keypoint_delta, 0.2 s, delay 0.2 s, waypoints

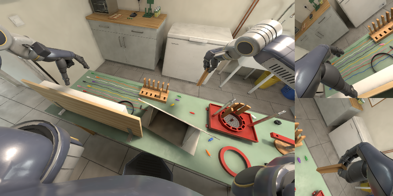R 316 323 417, 24 97 9, -15 -5 99, 7, tips 15 36 124, 23 58 125, 6 57 125, -10 42 56, -22 42 51. L -319 298 350, 0 100 0, -33 0 -95, 96, tips 15 12 123, 23 -106 124, 6 -106 125, -10 -40 66, -21 -39 60. Base. Camera 1470, 0 81 58, 100 0 0

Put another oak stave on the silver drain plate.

R553494488498499491510499478t502519493i499491497m499491496r500500500l500500500 L500500500499499500500500500t500500500i500500500m500500500l500500500 B500500500
